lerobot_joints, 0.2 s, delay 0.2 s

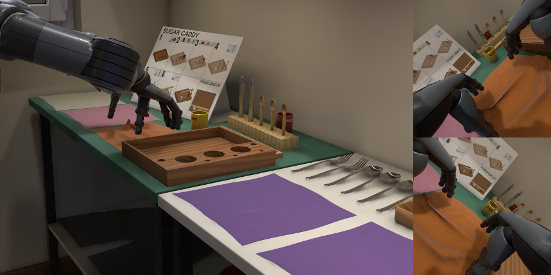R joints 55 63 -75 127 30 -67 79, 528 -92 850, 1 0 -100, 99 15 1, 90, tips 17 -7 124, 29 101 125, 6 98 125, -17 99 121. L joints 64 64 -85 128 32 -65 86, 522 80 851, 0 0 -100, -99 15 0, 89, tips 16 7 124, 28 -99 125, 6 -97 125, -17 -99 121. Torso joints 599. Base. Camera -118 -1432 1264, 50 82 -29, 86 -51 2
{"right_j1.pos": 54.5, "right_j2.pos": 63.1, "right_j3.pos": -75.5, "right_j4.pos": 126.8, "right_j5.pos": 30.1, "right_j6.pos": -67.0, "right_j7.pos": 79.5, "right_grip.pos": 94, "right_thumb_x.pos": 16.7, "right_thumb_y.pos": -6.9, "right_thumb_z.pos": 123.5, "right_index_x.pos": 28.5, "right_index_y.pos": 101.0, "right_index_z.pos": 125.0, "right_middle_x.pos": 5.6, "right_middle_y.pos": 97.9, "right_middle_z.pos": 124.6, "right_ring_x.pos": -17.2, "right_ring_y.pos": 98.9, "right_ring_z.pos": 121.4, "left_j1.pos": 64.5, "left_j2.pos": 63.7, "left_j3.pos": -85.5, "left_j4.pos": 127.5, "left_j5.pos": 31.6, "left_j6.pos": -64.9, "left_j7.pos": 86.2, "left_grip.pos": 93, "left_thumb_x.pos": 16.2, "left_thumb_y.pos": 7.1, "left_thumb_z.pos": 123.6, "left_index_x.pos": 28.4, "left_index_y.pos": -99.4, "left_index_z.pos": 125.3, "left_middle_x.pos": 5.6, "left_middle_y.pos": -97.4, "left_middle_z.pos": 124.8, "left_ring_x.pos": -17.3, "left_ring_y.pos": -99.3, "left_ring_z.pos": 121.4, "t1.pos": 599.2, "forward.pos": 0.0, "left.pos": 0.0, "turn_left.pos": 0.0}

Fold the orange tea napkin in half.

{"right_j1.pos": 53.4, "right_j2.pos": 62.1, "right_j3.pos": -76.3, "right_j4.pos": 125.9, "right_j5.pos": 27.5, "right_j6.pos": -66.8, "right_j7.pos": 80.5, "right_grip.pos": 100, "right_thumb_x.pos": 16.7, "right_thumb_y.pos": -12.3, "right_thumb_z.pos": 122.3, "right_index_x.pos": 28.6, "right_index_y.pos": 105.3, "right_index_z.pos": 123.9, "right_middle_x.pos": 5.6, "right_middle_y.pos": 106.5, "right_middle_z.pos": 124.7, "right_ring_x.pos": -17.9, "right_ring_y.pos": 106.3, "right_ring_z.pos": 121.4, "left_j1.pos": 64.7, "left_j2.pos": 63.0, "left_j3.pos": -87.5, "left_j4.pos": 126.7, "left_j5.pos": 29.9, "left_j6.pos": -64.2, "left_j7.pos": 88.0, "left_grip.pos": 100, "left_thumb_x.pos": 16.8, "left_thumb_y.pos": 12.3, "left_thumb_z.pos": 122.4, "left_index_x.pos": 29.0, "left_index_y.pos": -105.7, "left_index_z.pos": 124.2, "left_middle_x.pos": 5.6, "left_middle_y.pos": -106.1, "left_middle_z.pos": 124.9, "left_ring_x.pos": -17.9, "left_ring_y.pos": -105.9, "left_ring_z.pos": 121.4, "t1.pos": 599.0, "forward.pos": 0.0, "left.pos": 0.0, "turn_left.pos": 0.0}
